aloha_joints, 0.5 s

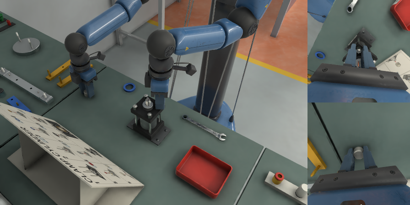R joints 6 20 64 0 -81 -6, 554 -261 865, 4 0 -100, 0 100 0, 27. L joints -19 18 88 0 -105 -40, 516 67 980, 0 0 -100, 86 51 0, 18. Torso joints 827. Base. Camera 977 389 1599, -54 -41 -74, -59 80 -1
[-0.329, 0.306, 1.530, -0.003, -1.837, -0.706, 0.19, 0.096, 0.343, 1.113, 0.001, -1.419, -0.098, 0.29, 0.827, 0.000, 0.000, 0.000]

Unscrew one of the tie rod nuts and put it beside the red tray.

[-0.325, 0.304, 1.532, 0.005, -1.833, -0.708, 0.00, 0.096, 0.343, 1.111, 0.000, -1.418, -0.098, 0.00, 0.826, 0.000, 0.000, 0.000]
